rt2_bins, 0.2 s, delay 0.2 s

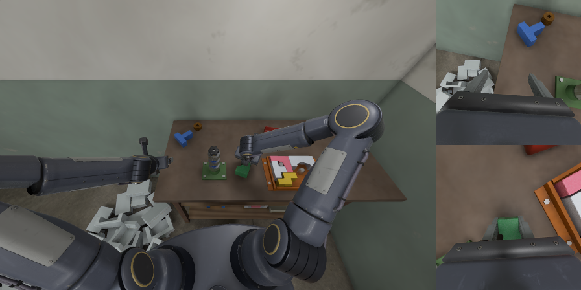R 460 -235 28, 29 -20 -94, -57 -82 0, 41. L 472 179 117, 64 -3 -77, -5 -100 0, 90. Camera 48 -13 700, 62 -10 -77, -17 -99 0

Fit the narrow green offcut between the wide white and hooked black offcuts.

0 124 115 145 129 129 134 165 128 128 128 128 128 128 46
